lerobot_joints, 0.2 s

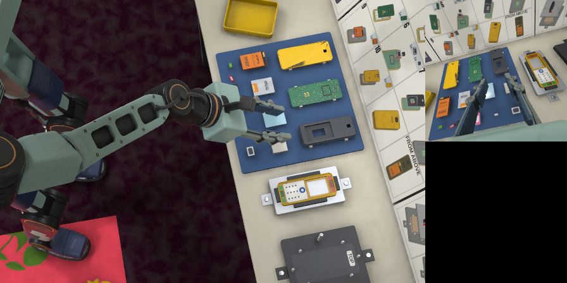R joints 54 77 58 115 -149 29 -99, 634 25 887, 67 26 -70, 37 -93 1, 46. Torso joints 439. Camera 654 -508 2194, -10 34 -94, 98 18 -4
{"j1.pos": 54.5, "j2.pos": 77.0, "j3.pos": 58.5, "j4.pos": 114.9, "j5.pos": -149.4, "j6.pos": 29.5, "j7.pos": -99.0, "grip.pos": 34, "t1.pos": 439.3}

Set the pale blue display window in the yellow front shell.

{"j1.pos": 53.3, "j2.pos": 80.6, "j3.pos": 59.6, "j4.pos": 116.5, "j5.pos": -151.3, "j6.pos": 34.5, "j7.pos": -98.5, "grip.pos": 34, "t1.pos": 439.3}
